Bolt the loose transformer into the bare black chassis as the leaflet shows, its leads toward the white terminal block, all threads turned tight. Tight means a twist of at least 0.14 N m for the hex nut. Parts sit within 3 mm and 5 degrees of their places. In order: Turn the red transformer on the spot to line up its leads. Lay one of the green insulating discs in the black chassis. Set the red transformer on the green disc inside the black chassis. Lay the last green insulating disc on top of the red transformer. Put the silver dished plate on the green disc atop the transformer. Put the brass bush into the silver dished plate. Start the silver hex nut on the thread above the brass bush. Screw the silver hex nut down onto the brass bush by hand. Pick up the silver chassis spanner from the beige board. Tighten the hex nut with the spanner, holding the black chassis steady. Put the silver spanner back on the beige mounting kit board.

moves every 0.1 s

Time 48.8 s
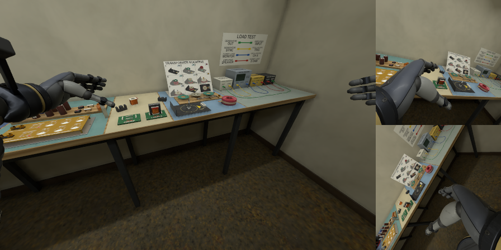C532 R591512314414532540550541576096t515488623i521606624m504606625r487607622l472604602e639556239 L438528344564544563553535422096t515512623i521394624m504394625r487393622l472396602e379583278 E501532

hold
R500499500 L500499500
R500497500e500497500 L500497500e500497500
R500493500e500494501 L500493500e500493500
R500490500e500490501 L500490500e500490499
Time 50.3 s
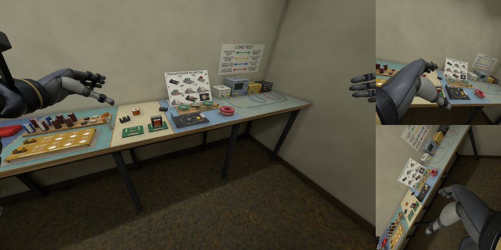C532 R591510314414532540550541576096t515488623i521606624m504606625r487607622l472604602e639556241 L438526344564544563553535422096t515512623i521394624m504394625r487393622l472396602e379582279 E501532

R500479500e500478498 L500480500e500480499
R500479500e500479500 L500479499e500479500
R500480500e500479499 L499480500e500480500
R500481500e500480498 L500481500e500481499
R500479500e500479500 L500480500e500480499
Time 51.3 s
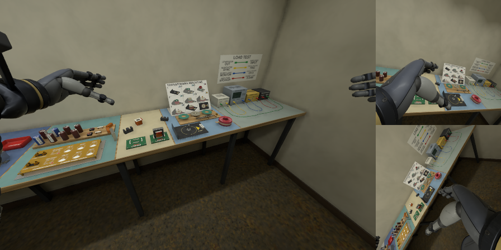C532 R591510314414532540550541576096t515488623i521606624m504606625r487607622l472604602e639556241 L438526344564544563553535422096t515512623i521394624m504394625r487393622l472396602e379582279 E501532

R501482499e500481498 L500481500e500482499
R500480500e500479499 L500479499e500479500
R500478500e500477498 L500479499e500479500
R500479500e500479498 L499480500e500480500
R500481500e500480499 L500480500e500481500
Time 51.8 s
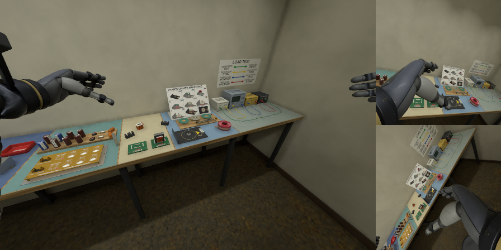C532 R591510314414532540550541576096t515488623i521606624m504606625r487607622l472604602e639555240 L438526344564544563553535422096t515512623i521394624m504394625r487393622l472396602e379582279 E501532

R500479500e500481503 L500479500e500479500
R500479500e500479501 L500479500e500479499
R500479500e500478499 L500479500e500479499
R499477500e500477500 L500477500e500478500
R499476499e500477500 L500477500e500477500
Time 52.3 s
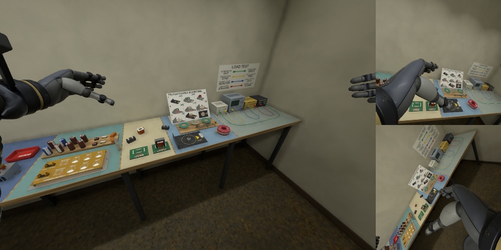C532 R591510314414532540550541576096t515488623i521606624m504606625r487607622l472604602e639557241 L438526344564544563553535422096t515512623i521394624m504394625r487393622l472396602e379583279 E501532

R500477500e500477500 L500477500e500477500
R500477500e500477500 L500477500e500477500
R500477500e500477500 L500477500e500478500
R500478500e500478499 L500478500e500478500
R500479500e500479499 L500479499e500479499
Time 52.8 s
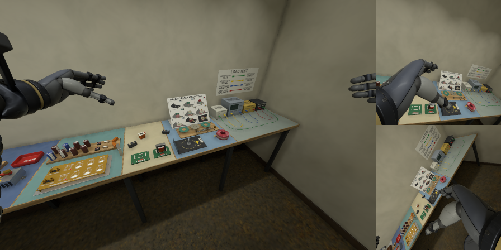C532 R591510314414532540550541576096t515488623i521606624m504606625r487607622l472604602e639556240 L439526344564544563553535422096t515512623i521394624m504394625r487393622l472396602e379583279 E501532

R500477500e500478500 L500478499e500478500
R500478500e500478499 L500479500e500479500
R500479500e500479498 L500480500e500480500
R500481500e500480498 L499480500e500480500
R500482499e500481498 L499481500e500481499
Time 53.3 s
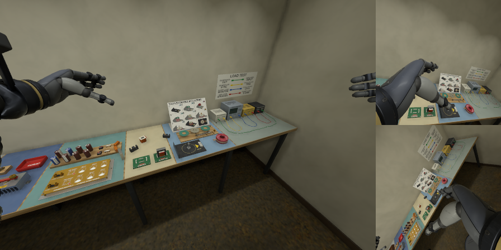C532 R591510314414532540550541576096t515488623i521606624m504606625r487607622l472604602e639555240 L438526344564544563553535422096t515512623i521394624m504394625r487393622l472396602e379582279 E501532

R500484499e501481494 L500484500e499483497
R500487500e500486497 L500488500e499487497
R500491500e500491500 L500491499e500491498
R500495500e500496501 L500494500e501493500
Re500498500
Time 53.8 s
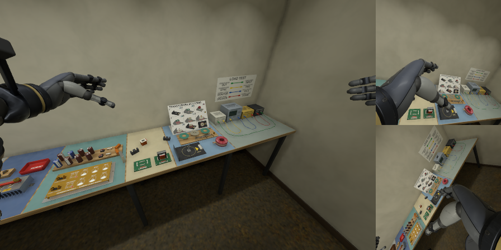C532 R591512314414532540550541576096t515488623i521606624m504606625r487607622l472604602e639556239 L438528344564544563553535422096t515512623i521394624m504394625r487393622l472396602e379583278 E501532

hold
L500499500
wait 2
R500500500
R499504504499501500500
R499514513496502500500e499504507
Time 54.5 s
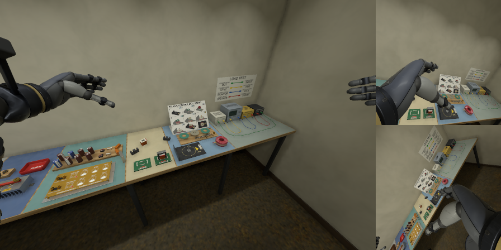C532 R591513314414532540551541576096t515488623i521606624m504606625r487607622l472604602e639556239 L438528344564544563553535422096t515512623i521394624m504394625r487393622l472396602e379583278 E501532

R498529525493503500500e498511515
R495546536490504499500e497517521
R492563543487506499500e495524524
R487577546485508498500e492532528
R481590543484508497500e488539529
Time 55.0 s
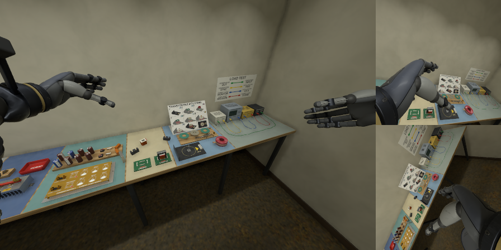C532 R587541334418542540558555561096t515488623i521606624m504606625r487607622l472604602e636567250 L438527344564544563553535422096t515512623i521394624m504394625r487393622l472396602e378583278 E501532

R474598535484508497500e483545527
R467602525485508497500e479551521
R462601514486508497500e475554515
R457596503488508497500e471555510
R455587493491507498500e469554502
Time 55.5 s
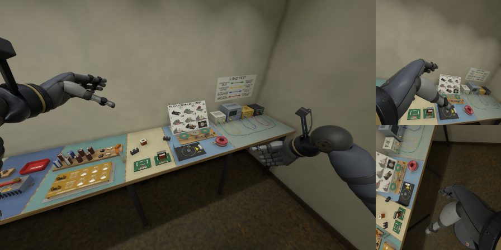C532 R569596345426556538568565535096t515488623i521606624m504606625r487607622l472604602e624595260 L438528344564544563553535422096t515512623i521394624m504394625r487393622l472396602e378583278 E501532

R454575485493506499500e468550494
R457562480495506500500e468544490
R461548479496506501500e470538488
R467536480497505502500e474530488
R475524484498504502500e479522488
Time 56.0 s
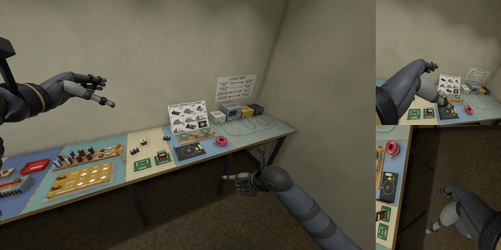C532 R547627336430559540570568522096t515488623i521606624m504606625r487607622l472604602e608618255 L438528344564544563553535422096t515512623i521394624m504394625r487393622l472396602e379583278 E501532

R484515489499503501500e486514491
R492507495e493507496
R497502498
hold
hold
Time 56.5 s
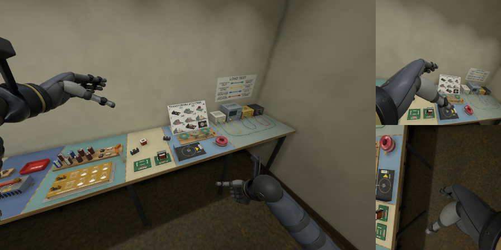C532 R542631333430559541570569519096t515488623i521606624m504606625r487607622l472604602e604622253 L438528344564544563553535422096t515512623i521394624m504394625r487393622l472396602e379583278 E501532

E500501
E505514
R501500500 E514541
E523570
E529587
E528583
